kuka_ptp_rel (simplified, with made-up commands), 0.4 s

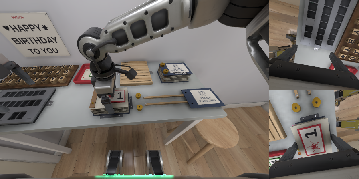R joints 116 -4 -109 95 -64 69 -4, 335 90 44, 0 0 -100, -100 -8 0, 110. L joints 101 92 -83 119 -82 105 -57, 313 404 100, 0 0 -100, 100 7 0, 110. Torso joints 251. Base. Head 0 49. Camera 118 0 342, 66 0 -75, 0 -100 0

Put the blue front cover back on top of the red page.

R: PTP_REL {A1 2.25, A2 1.16, A3 2.74, A4 -0.57, A5 2.35, A6 3.24, A7 -1.04}
